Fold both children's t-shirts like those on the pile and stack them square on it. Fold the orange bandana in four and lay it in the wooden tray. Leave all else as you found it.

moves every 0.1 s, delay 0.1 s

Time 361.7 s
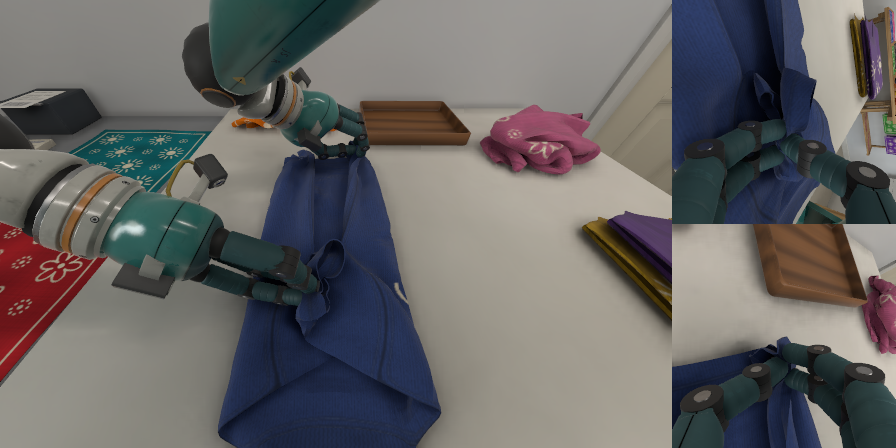C545 R510553349564562545575436481000t500494643i512507645m488507646e520484274 L494551279581559500556423469000t500506642i512494645m488493644e384478264 E500545

hold
hold
R500501500 L501499499
hold
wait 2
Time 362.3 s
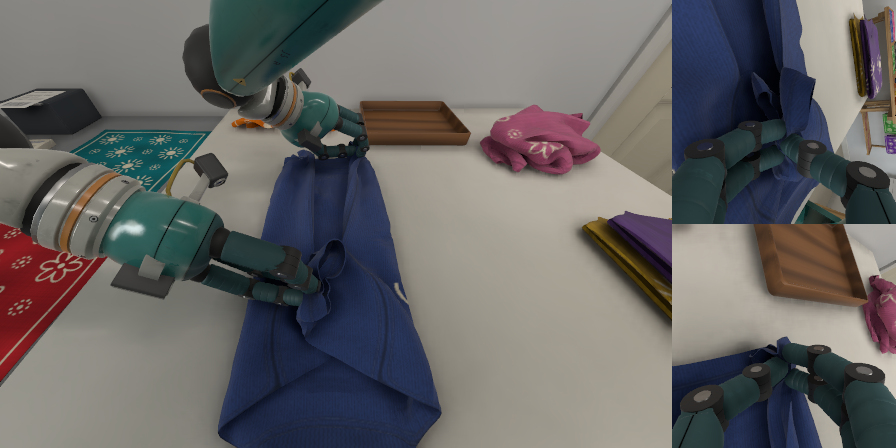C545 R510553348564562545575436481000t500494643i512507645m488507646e520485274 L494551278581559500556423469000t500506642i512494645m488493644e384477265 E500545

Rt500509496i500492497m500491496 L500501500t500493497i500505497m500505498
R500501500500499501500t500502499i500497499m500497499 Lt500494498i500504498m500504499
R500501500501499501500t500495502i500503501m500503501 L499501500t500497499i500502499m500502499
R500500500t500491502i500507501m500506501 L498500500t500505502i500496501m500496501
R499501499501500501500t500489502i500509501m500508501 L498500500t500510503i500492502m500492502
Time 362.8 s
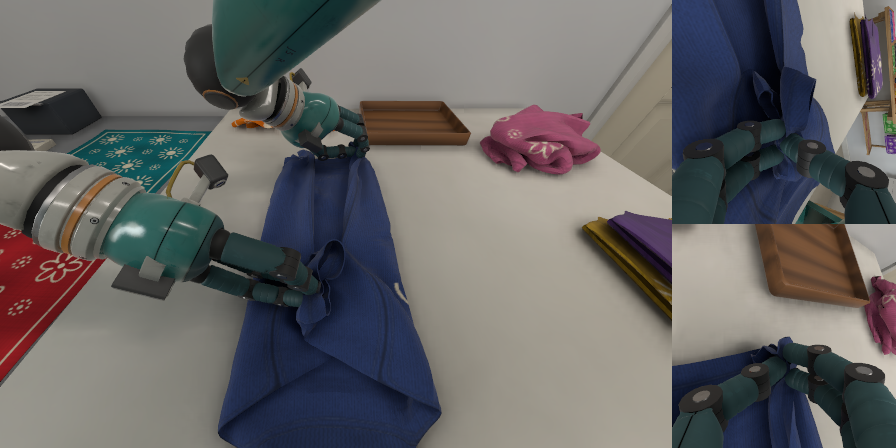C545 R510553348563562546576437481000t500492644i512508646m488509646e521484275 L494551278581559500556423469000t500506643i512493645m488493645e384477264 E500545

R499500500501499501500t500493502i500506501m500506501 L498500500t500510503i500492502
Rt500495500i500505500m500505500 L498500500t500510501i500491501m500492501
R500500500t500496500i500504500m500504500 L498500500t500505500i500495500m500496500
R499500500501500501500i500504500m500504500 L497501500t500505500i500494500m500494500
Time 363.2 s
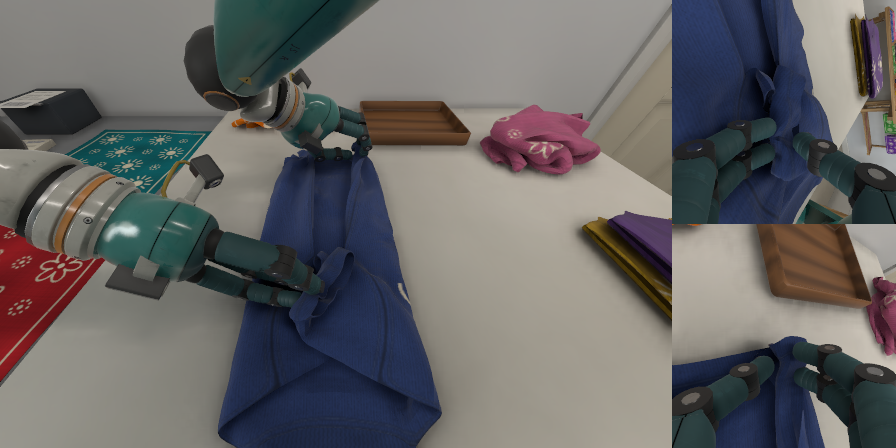C545 R509553349562562547576438481016t500483646i512516646m488516647e522483276 L493551278581559500556423469016t500517645i512484647m488485646e383478263 E500545

R498500500501499501500 L497500500
R498500500501499502500t500499500 L496500500
R497500499501499503500t500499500i500501500m500501500 L495500500t500502500
R496499499501499503500 L494500500
